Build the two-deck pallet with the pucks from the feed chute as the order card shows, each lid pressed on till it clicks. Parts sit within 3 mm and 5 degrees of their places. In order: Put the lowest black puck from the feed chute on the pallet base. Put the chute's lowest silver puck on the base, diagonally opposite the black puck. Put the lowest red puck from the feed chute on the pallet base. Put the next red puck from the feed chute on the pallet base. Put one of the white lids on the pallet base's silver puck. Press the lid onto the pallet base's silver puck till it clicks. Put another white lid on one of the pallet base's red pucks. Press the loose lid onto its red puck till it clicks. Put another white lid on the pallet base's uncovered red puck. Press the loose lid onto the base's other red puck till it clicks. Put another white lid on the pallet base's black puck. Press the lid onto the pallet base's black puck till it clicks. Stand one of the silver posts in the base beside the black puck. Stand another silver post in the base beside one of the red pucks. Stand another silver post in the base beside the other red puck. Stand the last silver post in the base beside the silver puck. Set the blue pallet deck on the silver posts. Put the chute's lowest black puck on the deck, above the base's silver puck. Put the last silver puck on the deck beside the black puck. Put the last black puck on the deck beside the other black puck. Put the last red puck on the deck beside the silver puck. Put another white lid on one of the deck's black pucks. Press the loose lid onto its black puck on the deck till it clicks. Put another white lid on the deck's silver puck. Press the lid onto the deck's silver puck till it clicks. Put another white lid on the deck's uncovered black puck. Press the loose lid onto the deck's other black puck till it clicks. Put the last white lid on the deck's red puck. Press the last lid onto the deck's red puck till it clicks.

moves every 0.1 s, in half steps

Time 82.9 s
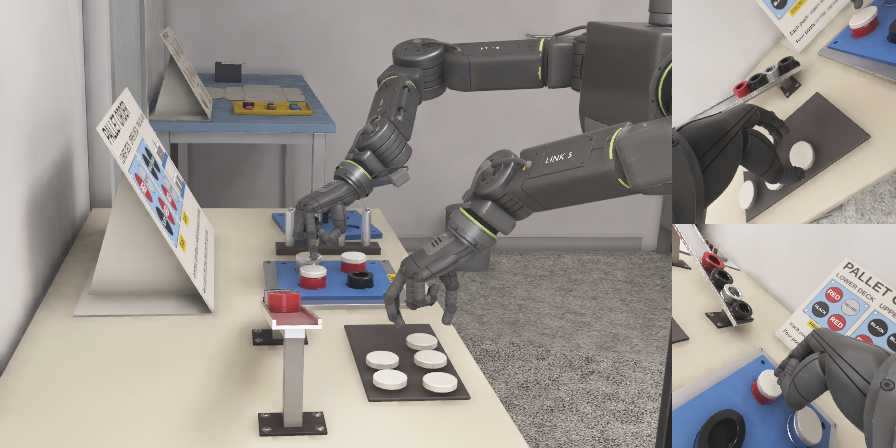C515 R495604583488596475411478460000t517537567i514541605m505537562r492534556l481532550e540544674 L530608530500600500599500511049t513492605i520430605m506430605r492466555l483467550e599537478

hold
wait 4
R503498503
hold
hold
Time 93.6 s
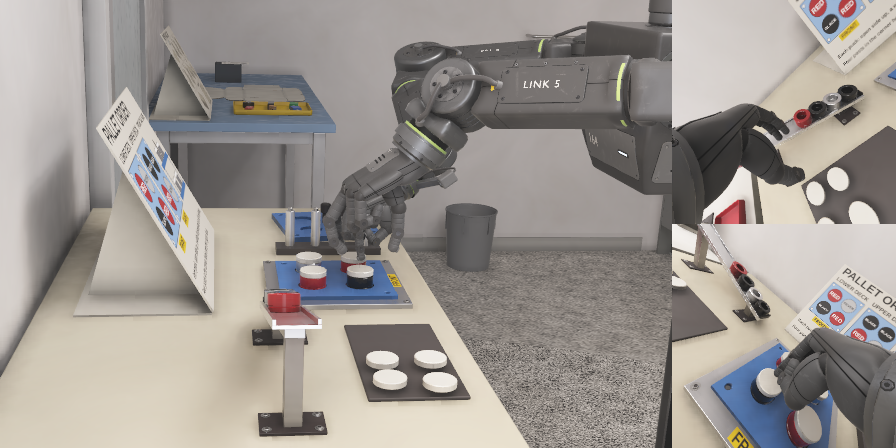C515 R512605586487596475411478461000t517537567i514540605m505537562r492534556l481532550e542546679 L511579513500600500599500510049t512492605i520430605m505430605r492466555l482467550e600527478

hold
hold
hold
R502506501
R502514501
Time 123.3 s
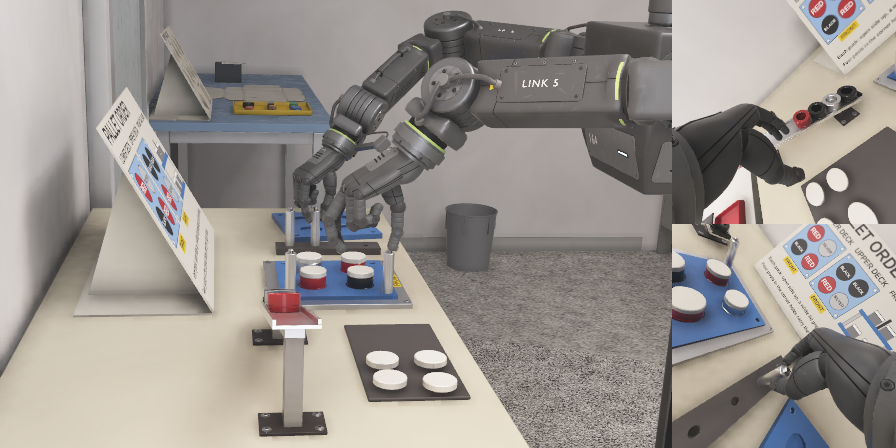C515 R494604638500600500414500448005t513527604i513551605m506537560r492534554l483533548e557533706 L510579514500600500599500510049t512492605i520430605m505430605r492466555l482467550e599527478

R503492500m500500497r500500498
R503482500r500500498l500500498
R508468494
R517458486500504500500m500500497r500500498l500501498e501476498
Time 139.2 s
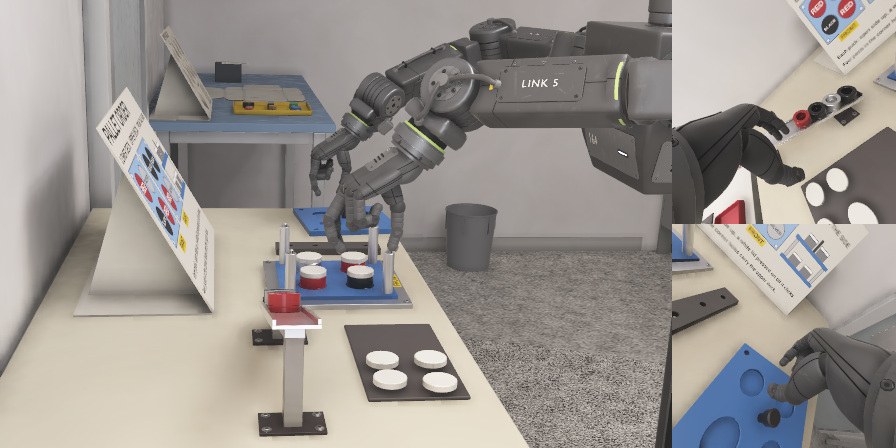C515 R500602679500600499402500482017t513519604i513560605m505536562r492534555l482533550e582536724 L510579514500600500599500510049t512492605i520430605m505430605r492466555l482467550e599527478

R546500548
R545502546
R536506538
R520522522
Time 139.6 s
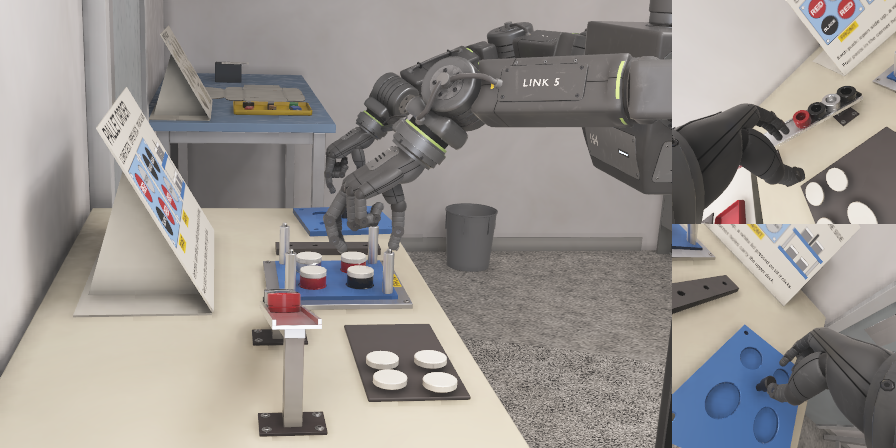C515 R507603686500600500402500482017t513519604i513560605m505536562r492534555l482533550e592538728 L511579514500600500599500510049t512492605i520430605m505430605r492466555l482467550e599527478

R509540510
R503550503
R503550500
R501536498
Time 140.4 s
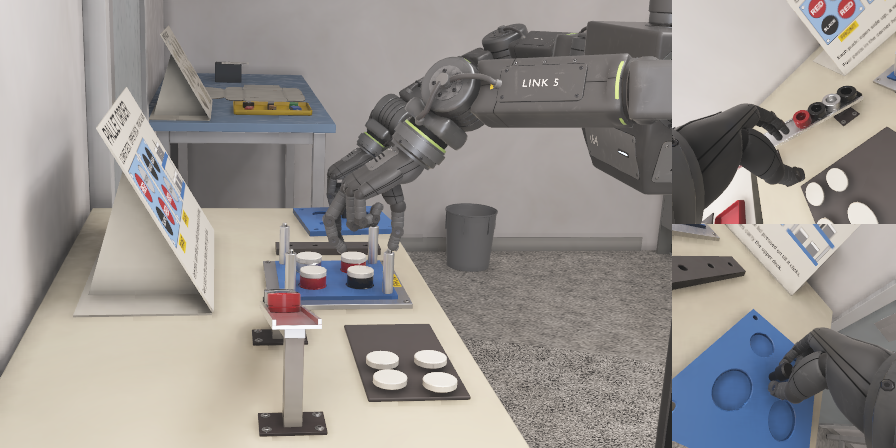C515 R508613687500600500402500482011t513522604i513556605m505536561r492534555l482533550e590540727 L510579514500600500599500510049t512492605i520430605m505430605r492466555l482467550e599527478

Ri500495500
Rt500503500i500495500
Rt500503500i501495500
Rt500503500i501495500
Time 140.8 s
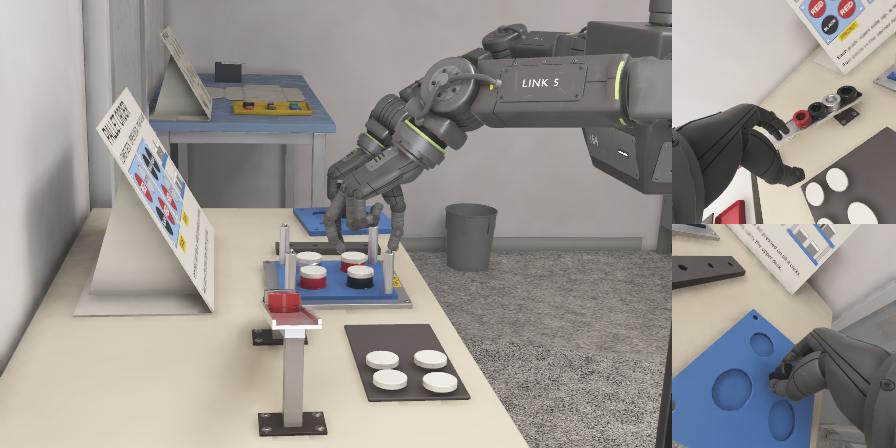C515 R508613687500600500402500482006t513525604i513551606m505536561r492534555l482533550e590540727 L510579514500600500599500510049t512492605i520430605m505430605r492466555l482467550e599527478

Rt500498500i501495500
Rt500501500i500497499
Rt501507498i501493497m500501500r500500499l500500499
Rt501512497i502489495m500500498r500500498l500500498
Rt501512496i502488495m500500497l501500498
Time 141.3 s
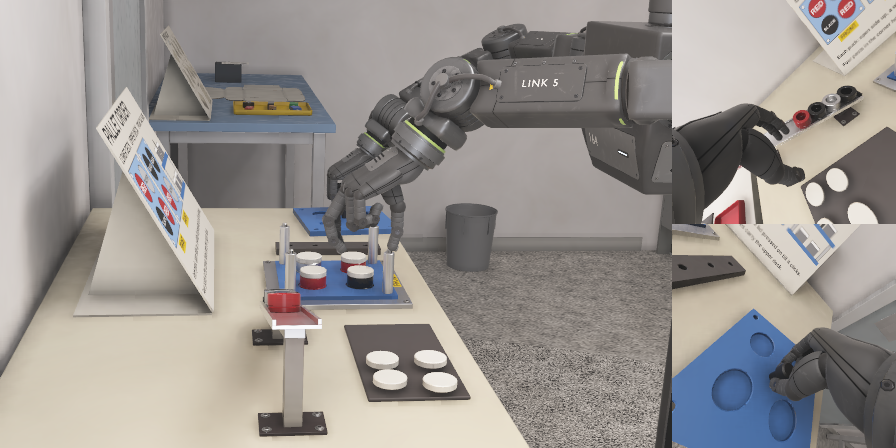C515 R508613687500600500402500482004t513526604i514548605m506537560r492534554l482533548e590540727 L510579514500600500599500510049t512492605i520430605m505430605r492466555l482467550e599527478

Rt500509498i501490497r500500498l501500498
Rt500507498i501492497m500500497r500500498l501501498
Ri501493498r500500498l500500498
Rm500500497r500500498l500500498
Rr499500498l500500498
hold
R501492498m500500498r500500498l500501498
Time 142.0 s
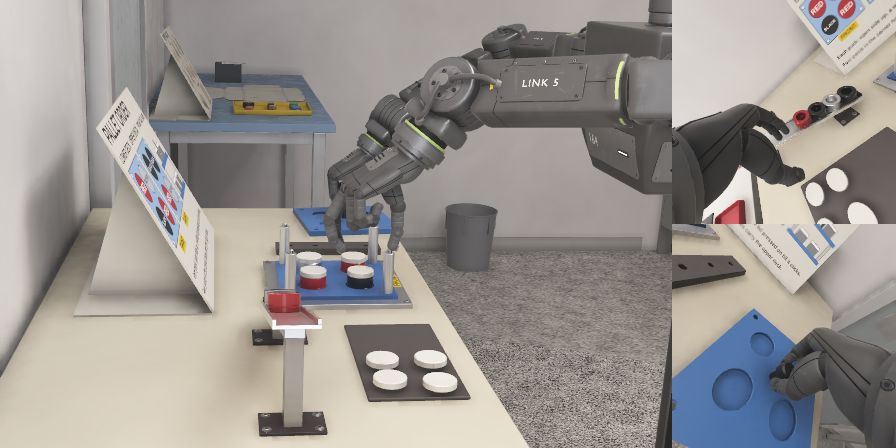C515 R508613687500600500402500482004t513526604i513549605m506537555r492534550l482533545e590540727 L510579514500600500599500510049t512492605i520430605m505430605r492466555l482467550e599527478

R501486498
R501470498
R503452497t501508498i502490497m500501499r500501499l500501499
R502430486t501509498i502489496
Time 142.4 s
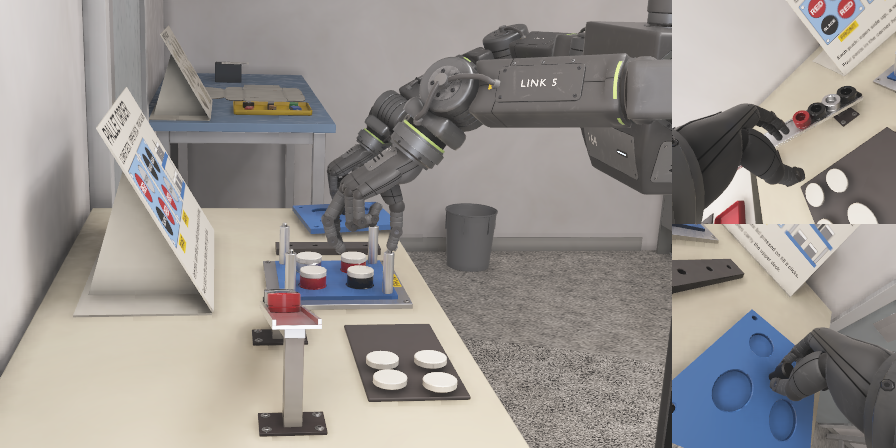C515 R508610687500600500402500482004t513526604i513549605m506537553r492534548l482534543e591539728 L510579514500600500599500510049t512492605i520430605m505430605r492466555l482467550e599527478

R502412473t501511497i502488495
R500400453500502500500r499501499
R498398433i502490496e474474491 Le496500502
R498404412500504500500t502512496e453466482
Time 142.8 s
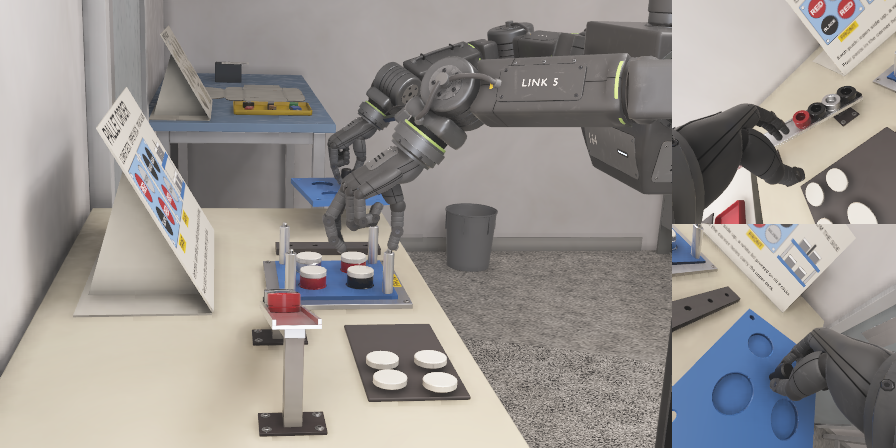C515 R507595681500600500401500483005t512525604i514548605m506538553r491536547l482535543e591537728 L510579514500600500599500510049t512492605i520430605m505430605r492466555l482467550e599527478

R495416397e434464473
R497440385500504500500e421462463
R496462380500504500500e410462451
R496480377500504500500
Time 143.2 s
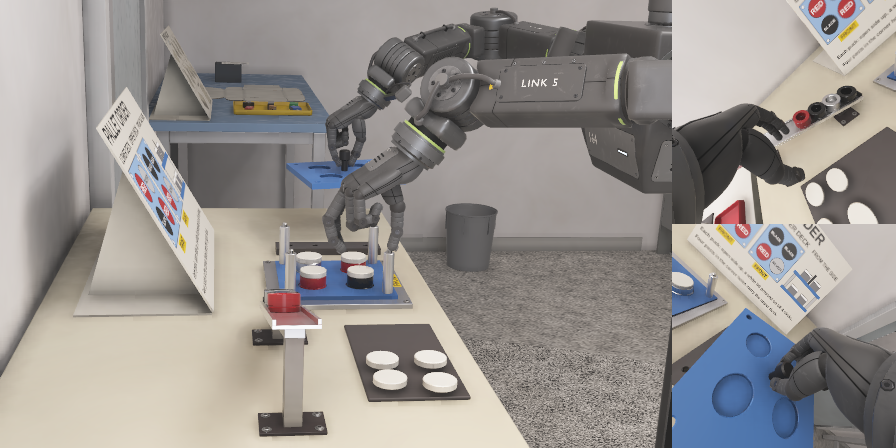C515 R506585662500600500401500485004t513526604i515548605m506538553r491536547l482535543e579531723 L510579514500600500599500510049t512492605i520430605m505430605r492466555l482467550e599527478

R496490377500504500500
R496494377
R497496378499504502500
R497494378499504502500e414480410
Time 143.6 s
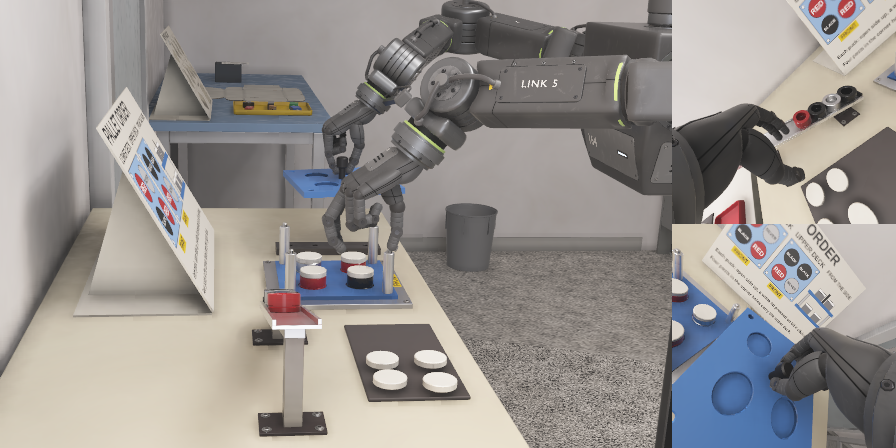C515 R505584641500600501401500487004t513526604i515548605m506538553r491536547l482535543e563527711 L510579514500600500599500510049t512492605i520430605m505430605r492466555l482467550e599527478

R497494378499504502500e419482404
R497494378499504502500e425484399
R496494380e432490391
R498494381500504500500e441480386
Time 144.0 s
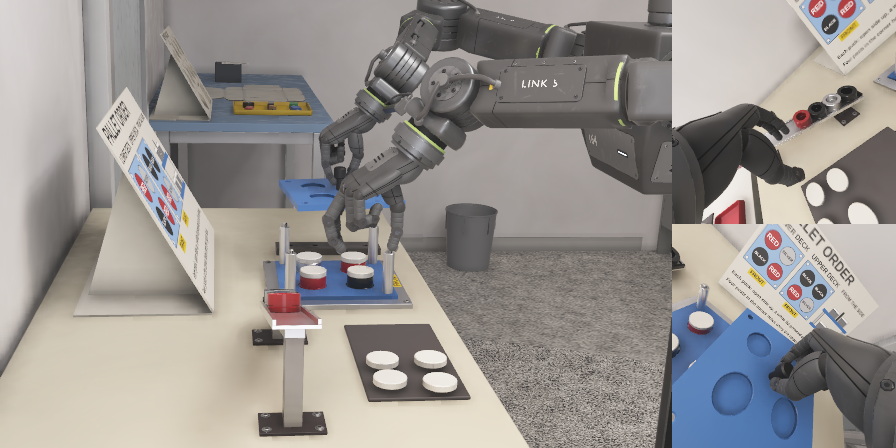C515 R503584620500600501400500490004t513526604i515548605m506538553r491536547l482535543e549524694 L510579514500600500599500510049t512492605i520430605m505430605r492466555l482467550e599527478

R497496385e453472385
R498502397499504502500e462482393
R497508409e472494409
R499518429
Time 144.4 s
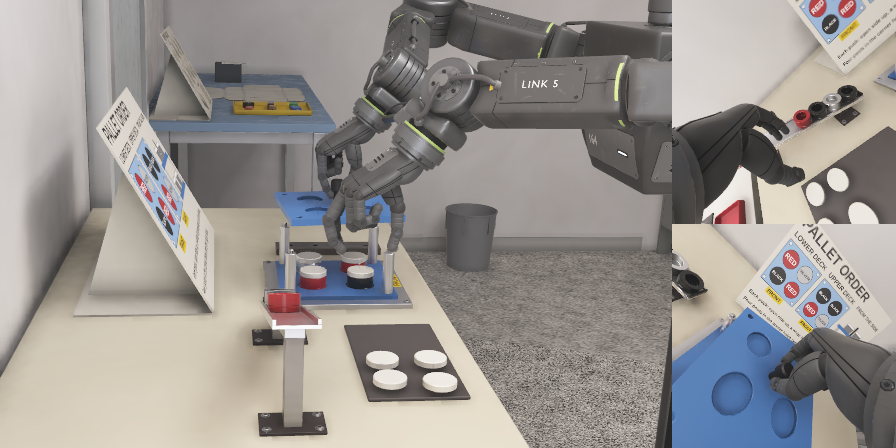C515 R502585601500600501400500492004t513526604i515548605m506538553r491536547l482535543e542521675 L510579513500600500599500510049t512492605i520430605m505430605r492466555l482467550e599527478

R499522448499502502500
R501518467t503511497
R501510483
hold
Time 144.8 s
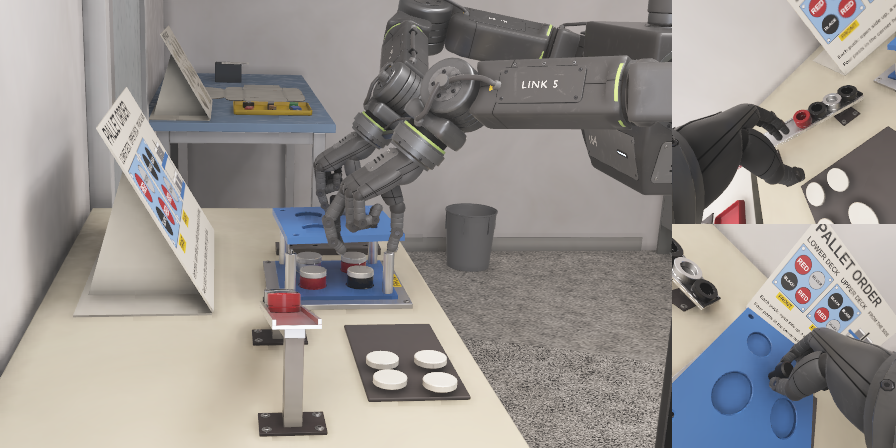C515 R502589593500600501400500493004t514526604i515548605m506538553r491536547l482535543e540523667 L510579513500600500599500510049t512492605i520430605m505430605r492466555l482467550e599527478

hold
hold
hold
hold
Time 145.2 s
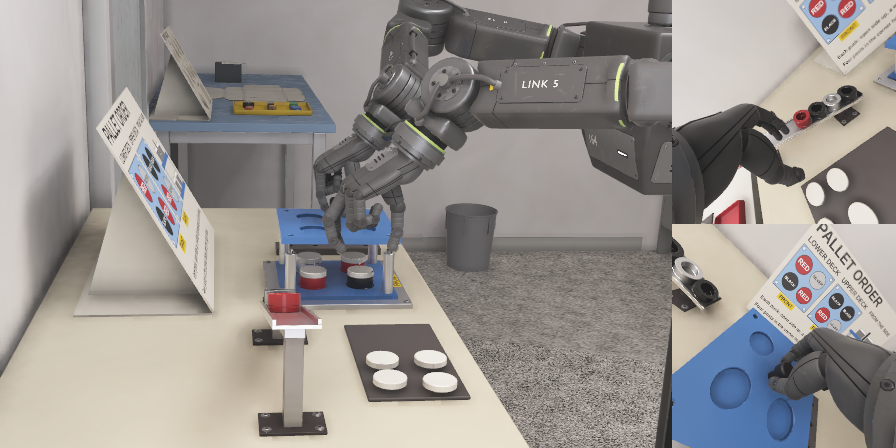C515 R502590593500600500400500493004t515526604i515548605m506538553r491536547l482535543e539524667 L510579513500600500599500510049t512492605i520430605m505430605r492466555l482467550e600527478

hold
hold
hold
hold
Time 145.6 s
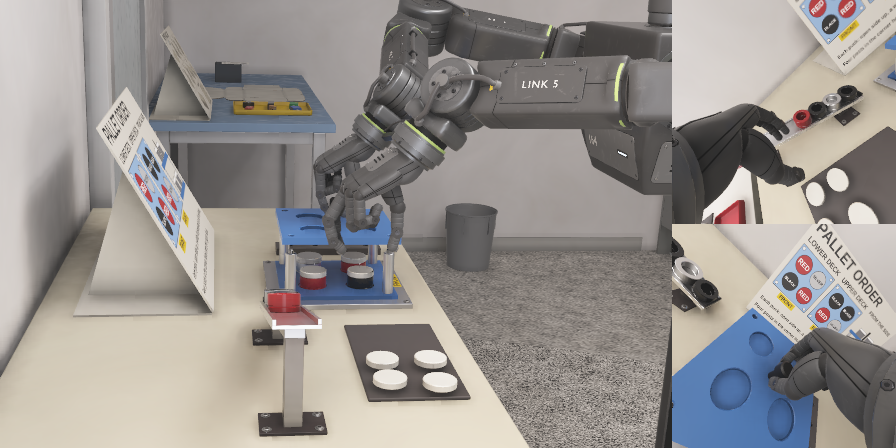C515 R502590593500600500400500493004t515526604i515548605m506538553r491536547l482535543e539524667 L510579513500600500599500510049t512492605i520430605m505430605r492466555l482467550e600527478

hold
hold
R503492503t500511496
hold
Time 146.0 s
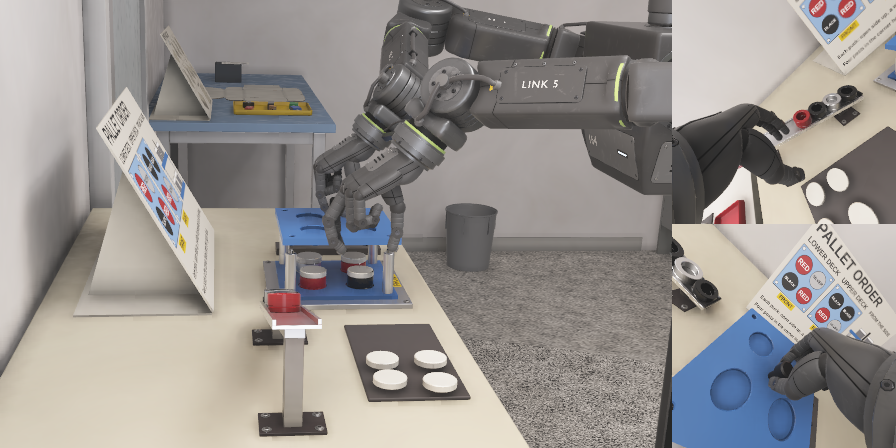C515 R502590593500600500400500493004t515526604i515548605m506538553r491536547l482535543e539524667 L510579513500600500599500510049t512492605i520430605m505430605r492466555l482467550e600527478

hold
hold
hold
R502496504
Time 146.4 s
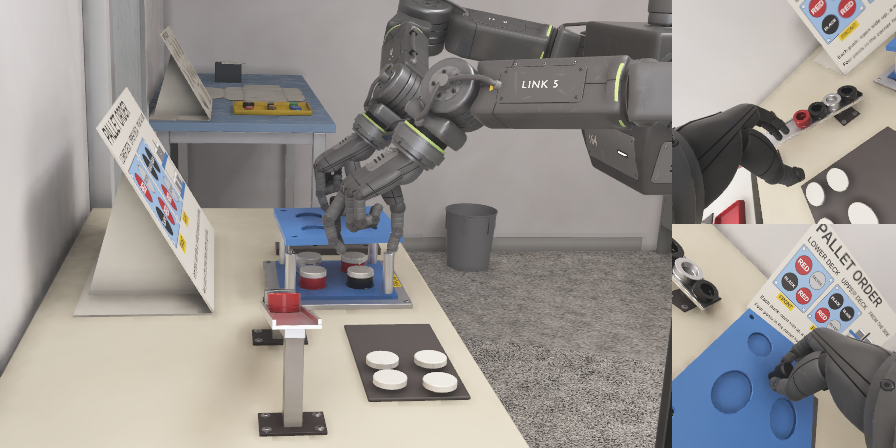C515 R502590593500600500400500493004t514526604i515548605m506538553r491536547l482535543e539523667 L510579513500600500599500510049t512492605i520430605m505430605r492466555l482467550e600527478

R503498505
R502502507
R502506507
R502506507
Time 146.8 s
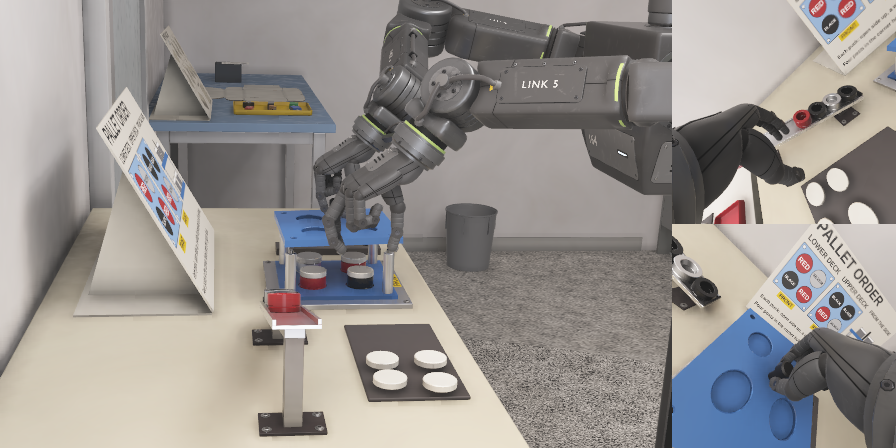C515 R502591594500600500400500493004t514526604i515548605m506538553r491536547l482535543e539524667 L510579513500600500599500510049t512492605i520430605m505430605r492466555l482467550e600527478

R502504507498502499500
R503502505
R502502504
R503502503
